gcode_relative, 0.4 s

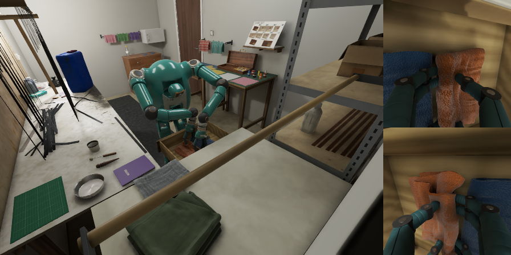R 368 -20 746, 14 -30 -94, -22 92 -33, 27, tips 0 -23 146, 12 21 147, -12 21 147. L 484 4 747, 17 -28 -95, 11 -95 30, 27, tips 0 23 146, 12 -21 147, -12 -21 147. Base. Camera 1320 -444 1554, -76 36 -54, 46 88 -5

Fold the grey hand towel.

T1 G91 G1 X-0.8 Y2.6 Z1.4 A0.0 B0.0 C0.0 S37.4
T1 M100 (thumb) 0.0 -1.8 -0.2
T1 M100 (index) 0.0 4.0 -0.1
T1 M100 (middle) 0.0 4.0 -0.1
T2 G91 G1 X-0.8 Y3.5 Z1.1 A0.0 B0.0 C0.0 S36.4
T2 M100 (thumb) 0.0 2.4 -0.2
T2 M100 (index) 0.0 -2.5 0.0
T2 M100 (middle) 0.0 -3.6 -0.2
